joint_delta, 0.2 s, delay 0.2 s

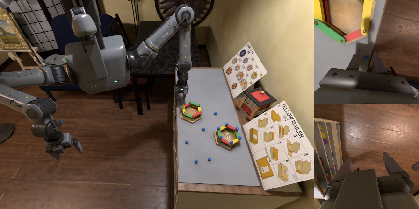R joints 132 38 -122 110 -75 29 156, 463 -223 278, 0 0 -100, 0 -100 0, 94. L joints 1 135 -72 141 -10 -4 -95, 131 492 83, 6 -2 -100, -32 -95 0, 35. Torso joints 525. Base. Camera 937 105 1011, -65 16 -75, 29 96 -4

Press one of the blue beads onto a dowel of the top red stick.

R500500500500500499500500 L484462427489525457436500 B500500500
